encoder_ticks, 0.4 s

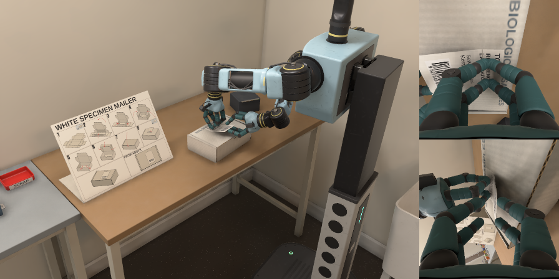R joints 58 13 -118 105 -19 -87 -63, 425 41 117, 90 21 -39, -41 2 -91, 20, tips 19 -17 131, 19 19 132, -19 17 131, -19 -16 131. L joints 81 11 -110 67 90 -66 -125, 515 44 88, 0 -1 -100, 100 -4 0, 0, tips 19 3 129, 19 -6 129, -19 -5 130, -19 4 129. Torso joints 846. Base. Camera -428 1284 991, 52 -67 -53, -78 -62 1
2707,2200,706,3248,1832,1062,1333,20,19,-17,131,19,19,132,-19,17,131,-19,-16,131,2964,2178,800,2807,3070,1297,621,0,19,3,129,19,-6,129,-19,-5,130,-19,4,129,846,0,0,2048

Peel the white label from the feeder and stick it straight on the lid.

2728,2289,694,3388,1875,1032,1320,44,19,-28,131,19,31,131,-19,28,131,-19,-28,131,2953,2168,794,2788,3066,1303,615,0,19,-19,115,19,29,104,-19,32,103,-19,-31,102,847,0,0,2048
